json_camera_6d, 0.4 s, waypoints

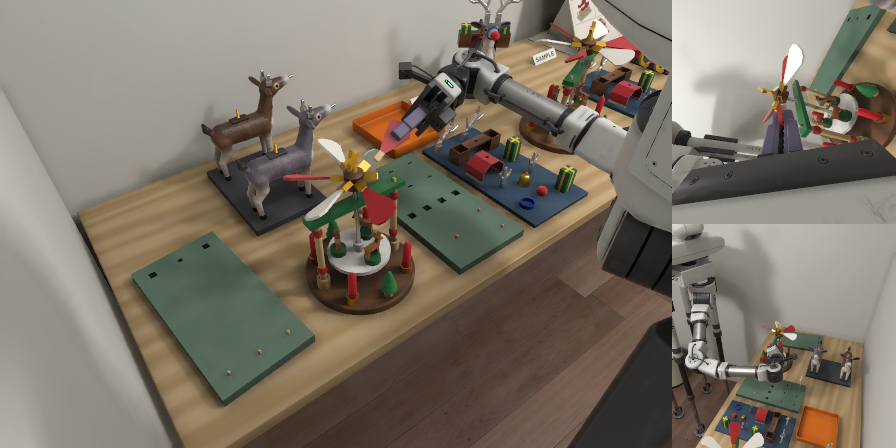R 103 -150 825, -65 61 -45, -29 34 89, 3. Base. Camera 679, -4 -74 -67
{"arm": {"position": [0.103, -0.150, 0.825], "rotation": [-0.699, -0.714, 0.041, -0.295, 0.340, 0.893], "gripper": 0.003}, "base": [0.000, 0.000, 0.000]}

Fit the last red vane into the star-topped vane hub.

{"arm": {"position": [0.103, -0.147, 0.813], "rotation": [-0.685, -0.727, 0.058, -0.303, 0.356, 0.884], "gripper": 0.000}, "base": [0.000, 0.000, 0.000]}
